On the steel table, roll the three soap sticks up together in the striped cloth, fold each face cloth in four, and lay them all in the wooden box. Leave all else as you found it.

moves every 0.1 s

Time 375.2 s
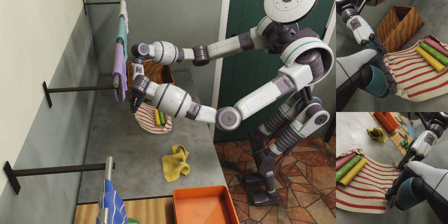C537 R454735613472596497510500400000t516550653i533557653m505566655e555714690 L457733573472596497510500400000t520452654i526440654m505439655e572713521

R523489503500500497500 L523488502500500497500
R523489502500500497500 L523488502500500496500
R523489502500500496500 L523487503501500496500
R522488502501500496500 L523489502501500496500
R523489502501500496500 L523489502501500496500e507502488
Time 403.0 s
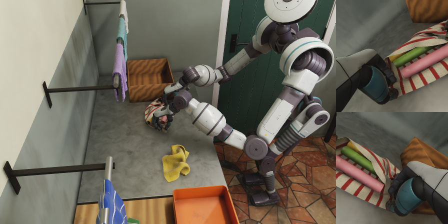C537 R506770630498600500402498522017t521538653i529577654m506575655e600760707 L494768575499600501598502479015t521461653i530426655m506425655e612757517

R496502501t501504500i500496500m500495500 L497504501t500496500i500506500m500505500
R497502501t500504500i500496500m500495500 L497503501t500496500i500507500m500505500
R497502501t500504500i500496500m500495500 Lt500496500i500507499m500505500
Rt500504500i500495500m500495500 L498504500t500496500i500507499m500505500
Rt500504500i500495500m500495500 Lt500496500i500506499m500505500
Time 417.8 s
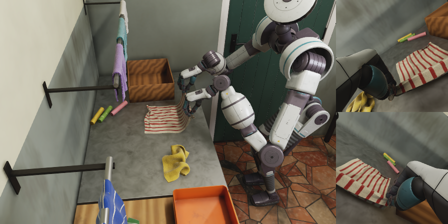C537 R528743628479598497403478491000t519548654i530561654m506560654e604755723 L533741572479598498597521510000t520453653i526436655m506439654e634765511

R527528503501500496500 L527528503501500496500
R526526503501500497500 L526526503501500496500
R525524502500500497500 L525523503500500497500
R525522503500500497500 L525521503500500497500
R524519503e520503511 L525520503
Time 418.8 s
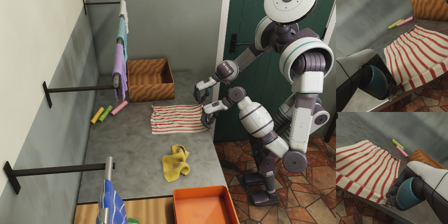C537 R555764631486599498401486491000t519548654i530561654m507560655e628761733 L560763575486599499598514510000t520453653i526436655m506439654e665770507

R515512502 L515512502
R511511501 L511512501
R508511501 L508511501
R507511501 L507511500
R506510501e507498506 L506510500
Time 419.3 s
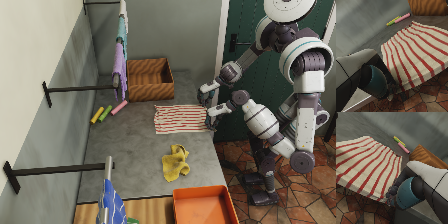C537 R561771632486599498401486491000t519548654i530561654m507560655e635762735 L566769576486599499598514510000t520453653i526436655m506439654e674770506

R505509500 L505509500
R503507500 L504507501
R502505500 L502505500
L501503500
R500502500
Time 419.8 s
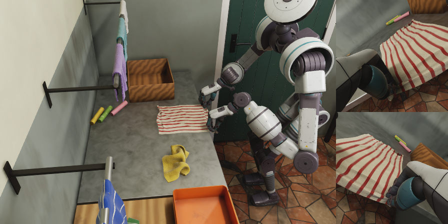C537 R562773632486599498401486491000t519548654i530561654m507560655e637761737 L568772576486599499598514510000t520453653i526436655m506439654e677769505

hold
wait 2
L499499500t503480492i503515494m500502498
L498497500500500499500t502496497i504499499m500489500
L498496500t501514499i502482500m500475502
L498497500t500519500i502478500m500479501
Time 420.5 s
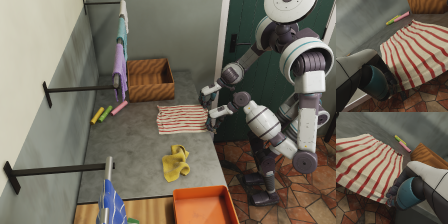C537 R562774632486599498401486491000t519548654i530561654m507560655e637761737 L567771576486599499599514510003t522455652i529432655m506431652e676770506

Lt499520501i501480500m500480501
Lt499509500i501481500m500480502
Lt500503500i501482501m500483502
L497504499500500499500i501482502m500485503
Li501485502
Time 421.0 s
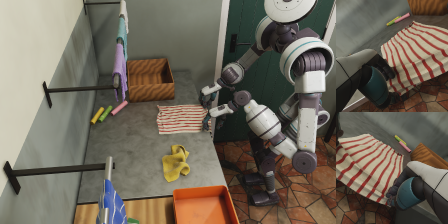C537 R563774632486599498401486491000t519548654i530561654m507560655e637761737 L567769576486599499598514510045t521473653i530409653m506405654e675770506

Lm499497502
Li500497501m499500502
Li499501501m499502502
Li499506501m500503502
Li499508500m500504502
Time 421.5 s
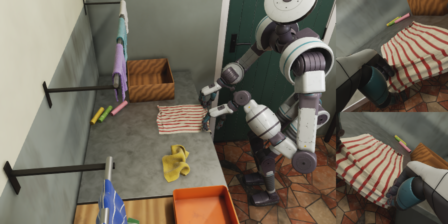C537 R563774632486599498401486491000t519548654i530561654m507560655e637761737 L567769576485599498598515510048t521473653i530404655m505405655e675770506

Li500508499m500505501
Li500507499m500505500
Lm500506500
Li500501500m500506500
Li500501500
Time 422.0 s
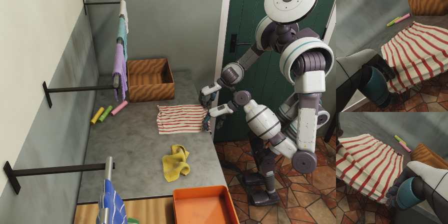C537 R563774632486599498401486491000t519548654i530561654m507560655e637761737 L567769576485599498598515510041t521473653i530412654m506410655e675770506

Lm500504500
hold
hold
hold
hold
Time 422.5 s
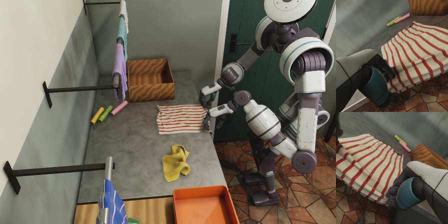C537 R563774632486599498401486491000t519548654i530561654m507560655e637761737 L567769576485599498598515510040t521473653i530412654m505413654e675770506

Lm501501501
hold
L500506500
Lm500500501
Lm500499501
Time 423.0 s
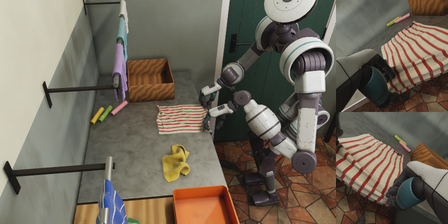C537 R563774632486599498401486491000t519548654i530561654m507560655e637761737 L567769576485599498598515510040t521473653i530412654m506413654e675770506

hold
hold
Li500500501m500498501
hold
hold
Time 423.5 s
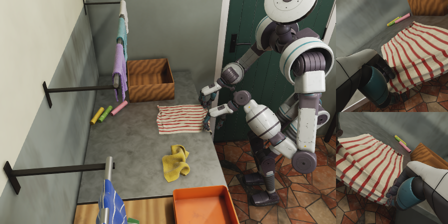C537 R563774632486599498401486491000t519548654i530561654m507560655e637761737 L567769576485599498598515510040t521473653i530412655m506413655e675770506

hold
Lm500498501
hold
Li500500499
Lm499497501
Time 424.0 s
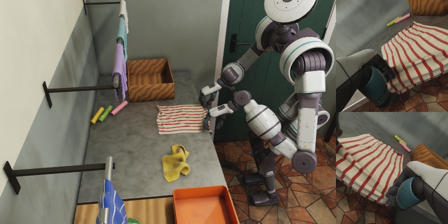C537 R563774632486599498401486491000t519548654i530561654m507560655e637761737 L567769576485599499598515510040t521473653i530412655m506413655e675770506

L499505500500501496500
L499504500500501494500
L498502499501500493500
L497500499501500492500e481501503
L496497499501500491500
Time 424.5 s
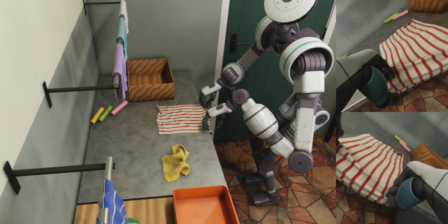C537 R563774632486599498401486491000t519548654i530561654m507560655e637761737 L567768576493600499599507510041t521473653i530412654m505412655e670770507

L496494499501500491500
L496490500501500492500m501498501
L495486500501500494500m501501499
L492482500501500495500
L489480499500500496500
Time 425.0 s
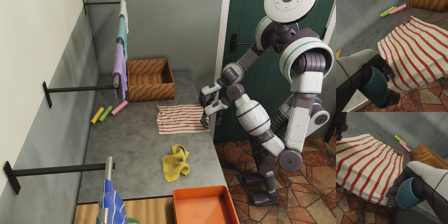C537 R562774632486599498401486491000t519548654i530561654m507560655e637761737 L565763576505600501599495509041t521473653i530412654m506411655e657771511

L485484499500500497500m500501500
L482491500
L474497499
L465501499500500501500
L456501499500500502500
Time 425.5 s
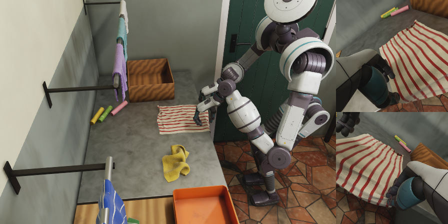C537 R562774632486599498401486491000t519548654i530561654m507560655e637761737 L553758575508600501599492509040t521473653i530412654m506412655e643770514

L450502499500500503500e471493505
L446502498500499503500e470491505
L444502498500499504500
L446501499500500504500
L449502499
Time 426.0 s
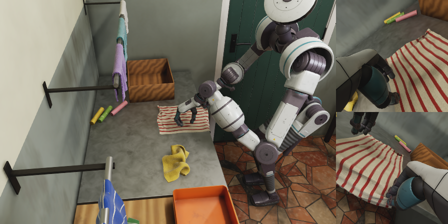C537 R562774632486599498401486491000t519548654i530561654m507560655e637761737 L525759575504600500599496510040t521473653i530412654m506412655e627765518

L454502498500500503500
L460503499
L465507499
L468510499
L473513499
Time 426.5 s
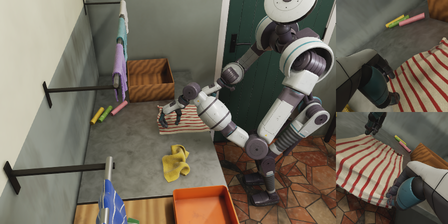C537 R562774632486599498401486491000t519548654i530561654m507560655e637761737 L504761574502600500600498510040t521473653i530412654m506412655e615762523

L477513499
L485513499
L493510500
L498508500
L500508500
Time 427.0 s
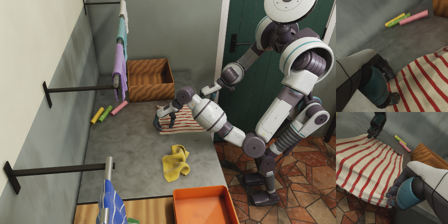C537 R562774632486599498401486491000t519548654i530561654m507560655e637761737 L497766574501600500600499510040t521473653i530412654m506412655e613761525

L500508500
L500507500
L500508500
L500509500500500500500i500499501e503501497
L500510500t500501500i500497501
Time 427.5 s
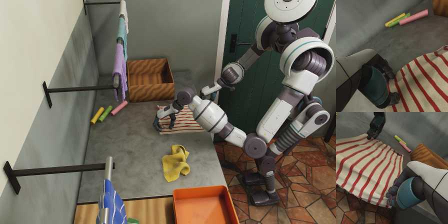C537 R563774632486599498401486491000t519548654i530561654m507560655e637761737 L497768574499600500600501510039t521473653i530413654m506413654e615762524

L500511500t500497500i500500501m499500500
Lt500493499i500502500m500502500
R498501500 Lt501492499
Lt501495500
Lt500499500
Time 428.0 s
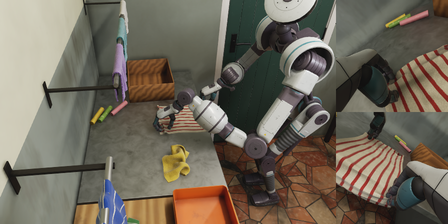C537 R563774632486599498401486491000t519548654i530561654m507560655e637761737 L496768574498600500600502510031t522466652i529415654m506415654e615762524

Lt500501501
Lt500502501
Li500500501
hold
R498500500t504524491i498486494m500494496 Lm500501501
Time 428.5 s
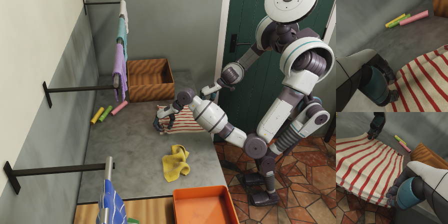C537 R563774632486599498401486491000t519548654i530561654m506560655e637761737 L496768574499600501600501510030t522466653i529415654m506415654e615762524

R499497500500500498500t503510496i499502500m499505499
R499495499501500496500t502489499i500516501m499516500
R499492499501500495500t503479500i501527501m500520500 Li501500500
R498491499500500494500t503478500m500522500
R498492499500500494500t501488500i500516499m501518500
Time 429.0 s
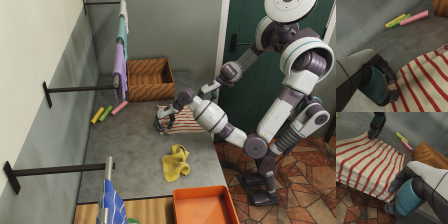C537 R563770632494600499401493491036t521529653i530585655m506585654e633762734 L497768574499600500600501510029t522466653i530416654m506417654e615762524

R498494499501500495500i500511499m500508500
R498495499501500496500i500502499
R499496499500500497500i500499500m500498500
R498497500500500497500
R498497500
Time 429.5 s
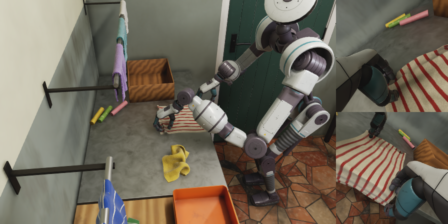C537 R563767632500600499400500490041t522527653i530589654m506588654e629762731 L497768574499600500600501510029t522466653i530416654m506417654e615762524

R498498500500500498500
R499498500500500498500
R498498500501500498500
R498497500501500498500
R499497499500500498500
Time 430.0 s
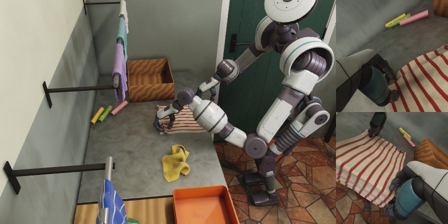C537 R563766632503600500400503491041t522527653i530588654m506588654e627762730 L496768574499600500600501510029t522466653i530416654m506417654e615762524

R498495499500500498500
R496492499500500497500e487498496
R495490500500500497500
R494490500501500497500
R495491499
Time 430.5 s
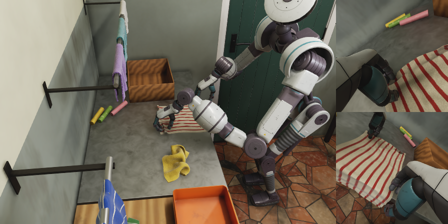C537 R561761632507600500401507491041t522527653i530588654m506588654e621762727 L496768574499600500600501510029t522466653i530416654m506417654e614762524

R495492499500500498500
R496495500
R497498500
hold
hold
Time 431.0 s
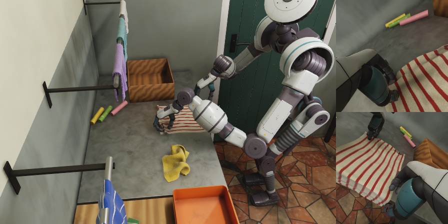C537 R561759631508600500401508491041t522527653i530588654m506588654e618762725 L496768574499600500600501510029t522466653i530416654m506417654e614762524

hold
hold
R498501499
hold
hold
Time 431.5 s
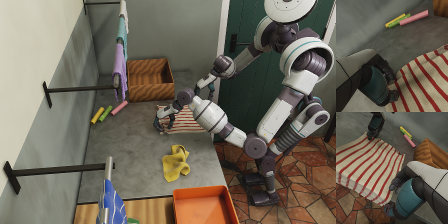C537 R560759631508600500401508491041t522527653i530588654m506588654e618762725 L496768574499600500600501510029t522466653i530416654m506417654e614762524

hold
hold
hold
hold
hold
L502511499
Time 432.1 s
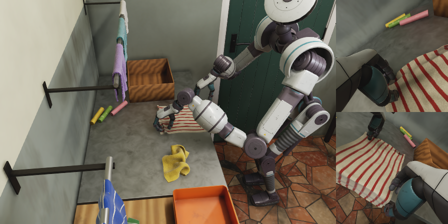C537 R560759631508600500401508491041t522527653i530588654m506588654e618762725 L496768574499600500600501510029t522466653i530416654m506417654e614762524

R499499500 L502512499
R498496500e505501494 Le505498500
R498493500e508500491 L502513500e507495500
R498490499e508496491 Le509492500
R499488500e507492493 L502514499e510490501
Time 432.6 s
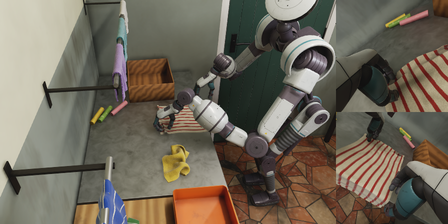C537 R560756631509600500401508490041t522527653i530588654m506588654e620761722 L497768574499600500600501510029t522466653i530416654m506417654e616759524

R498484500e508488493 Le511487501
R498482500e508485494 Le512485502
R499481499500500501500e509482494 L503515499e513482502
R499479499e509481495 Le513481502
R499478500e509480494 Le513480503
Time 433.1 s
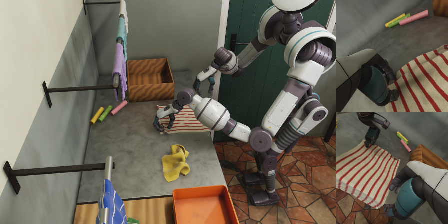C537 R560745631507600500401507490041t522527653i530588654m506588654e624753719 L497768574499600500600501510029t522466653i530416654m506417654e620750525

R498478500e508479494 Le513479503
R498479500e508478495 Le512478504
R499480499e509478495 Le512478504
R499481499e510478495 Le511477505
R499482499e511478496 Le511477506
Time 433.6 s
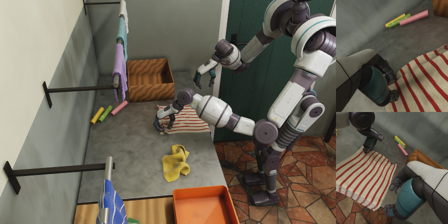C537 R560734631507600500401507491041t522527653i530588654m506588654e629741716 L496768575499600500600501509029t522466653i530416654m506418654e625737526

R499484500e511481496 L504514498e510479506
R499488500e509485496 L504513498e508483505
R500492500e508490496 L503513499e506487504
R500494500e506493495 L502512499e505491504
R499496499500499499500e505497494 L502511499e504494503
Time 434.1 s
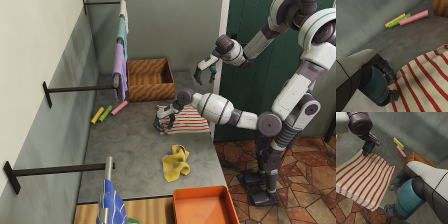C537 R560728631508600500401508491041t522527653i530588654m506588654e634734714 L496768574499600500600501509029t522466653i530416654m506417654e628727529

R499499499e504501493
Re503502495
R499501500
L502511498
R498499500
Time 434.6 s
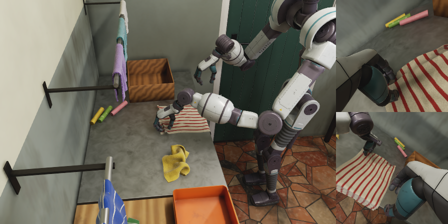C537 R561728631509600500401509490041t522527653i530588654m506588654e636735712 L496768575499600500600501509029t522466653i530416654m506417654e628726529

hold
L502511499
L503511499 B501500500
L505511500 B502501500
L506511500 B504501500
L506511500 B505501500
